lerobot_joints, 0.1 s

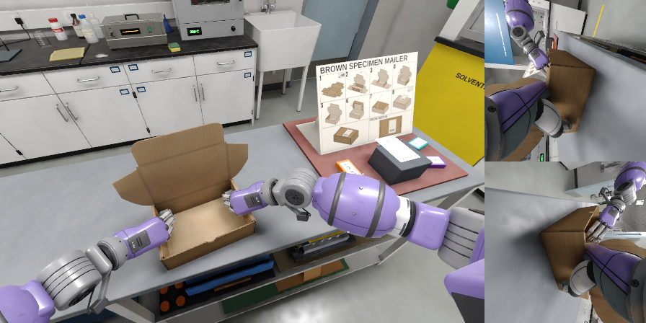R joints 47 48 -54 103 60 -30 -80, 496 -124 25, 73 3 -68, -15 98 -12, 5, tips 12 42 123, 20 63 123, 4 61 124, -12 61 121. L joints 45 52 -62 109 25 -16 -33, 472 106 32, 74 -4 -67, -4 99 -9, 6, tips 14 -38 123, 21 -59 122, 4 -60 122, -12 -65 121. Torso joints 470. Base. Head -17 46. Camera 142 -24 561, 67 -21 -72, -30 -96 0
{"right_j1.pos": 47.1, "right_j2.pos": 48.4, "right_j3.pos": -54.3, "right_j4.pos": 102.7, "right_j5.pos": 60.3, "right_j6.pos": -30.3, "right_j7.pos": -80.1, "right_grip.pos": 5, "right_thumb_x.pos": 11.9, "right_thumb_y.pos": 42.3, "right_thumb_z.pos": 122.6, "right_index_x.pos": 20.2, "right_index_y.pos": 62.8, "right_index_z.pos": 123.5, "right_middle_x.pos": 3.9, "right_middle_y.pos": 61.4, "right_middle_z.pos": 124.1, "right_ring_x.pos": -12.5, "right_ring_y.pos": 61.0, "right_ring_z.pos": 121.5, "left_j1.pos": 45.4, "left_j2.pos": 52.0, "left_j3.pos": -61.9, "left_j4.pos": 108.9, "left_j5.pos": 25.0, "left_j6.pos": -16.2, "left_j7.pos": -33.4, "left_grip.pos": 7, "left_thumb_x.pos": 14.5, "left_thumb_y.pos": -38.3, "left_thumb_z.pos": 123.0, "left_index_x.pos": 20.7, "left_index_y.pos": -59.3, "left_index_z.pos": 122.3, "left_middle_x.pos": 4.0, "left_middle_y.pos": -59.9, "left_middle_z.pos": 122.0, "left_ring_x.pos": -12.4, "left_ring_y.pos": -65.0, "left_ring_z.pos": 120.7, "t1.pos": 470.4, "forward.pos": 0.0, "left.pos": 0.0, "turn_left.pos": 0.0, "pan.pos": -17.2, "tilt.pos": 45.8}

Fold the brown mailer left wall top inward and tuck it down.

{"right_j1.pos": 46.4, "right_j2.pos": 47.9, "right_j3.pos": -55.1, "right_j4.pos": 101.2, "right_j5.pos": 60.2, "right_j6.pos": -27.9, "right_j7.pos": -82.5, "right_grip.pos": 0, "right_thumb_x.pos": 17.1, "right_thumb_y.pos": 61.6, "right_thumb_z.pos": 114.3, "right_index_x.pos": 20.2, "right_index_y.pos": 58.4, "right_index_z.pos": 122.2, "right_middle_x.pos": 4.1, "right_middle_y.pos": 58.0, "right_middle_z.pos": 123.1, "right_ring_x.pos": -12.5, "right_ring_y.pos": 62.2, "right_ring_z.pos": 121.5, "left_j1.pos": 47.4, "left_j2.pos": 51.6, "left_j3.pos": -65.1, "left_j4.pos": 106.6, "left_j5.pos": 25.4, "left_j6.pos": -13.5, "left_j7.pos": -36.0, "left_grip.pos": 1, "left_thumb_x.pos": 15.5, "left_thumb_y.pos": -63.3, "left_thumb_z.pos": 111.0, "left_index_x.pos": 20.7, "left_index_y.pos": -59.3, "left_index_z.pos": 121.3, "left_middle_x.pos": 4.0, "left_middle_y.pos": -60.9, "left_middle_z.pos": 122.0, "left_ring_x.pos": -12.4, "left_ring_y.pos": -64.0, "left_ring_z.pos": 120.8, "t1.pos": 469.3, "forward.pos": 0.0, "left.pos": 0.0, "turn_left.pos": 0.0, "pan.pos": -17.2, "tilt.pos": 45.8}
